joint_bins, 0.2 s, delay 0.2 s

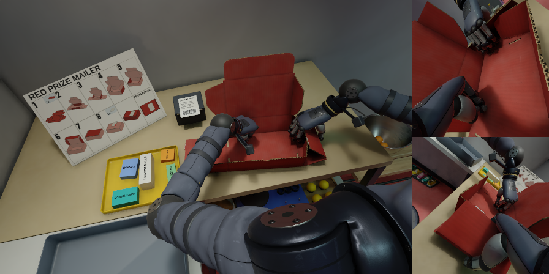R joints 33 32 -46 92 72 -64 -45, 494 -90 23, 1 6 -100, 20 98 6, 43, tips 23 1 124, 20 55 122, 5 64 124, -13 69 123, -27 88 109. L joints 42 33 -58 86 61 -47 -34, 576 98 15, 23 3 -97, -38 92 -6, 0, tips 8 -41 122, 19 -34 119, 4 -52 125, -13 -47 121, -27 -47 108. Torso joints 730. Base. Camera 6 307 739, 66 -8 -75, -26 -96 -13

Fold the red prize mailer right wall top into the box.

126 129 129 130 127 130 130 2 129 139 124 128 122 126 128 126 127 128 127 127 128 127 128 128 128 128 128 128 128 128 0 128 128 128 128 128 128 128 128 128 128 128 128 128 128 128 128 128 128 128
